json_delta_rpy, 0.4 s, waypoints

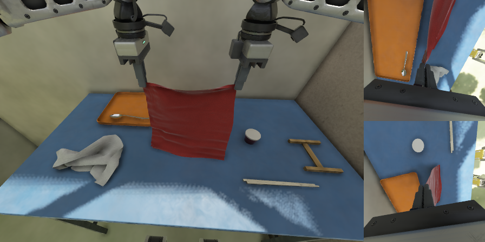R 481 -145 260, 0 0 -100, -100 1 0, 2. L 485 136 260, 0 0 -100, -100 1 0, 2. Base. Camera 121 3 466, 70 3 -71, 4 -100 0

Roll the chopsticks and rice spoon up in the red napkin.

{"right": {"position": {"x": 68.1, "y": -1.9, "z": 57.1}, "rotation": {"roll": 0.0, "pitch": -0.1, "yaw": 0.0}, "grip": 0.00}, "left": {"position": {"x": 68.6, "y": -2.3, "z": 57.4}, "rotation": {"roll": 0.1, "pitch": -0.1, "yaw": 0.0}, "grip": 0.05}, "base": {"forward": -0.1, "left": 0.0, "turn_left": 0.0}}
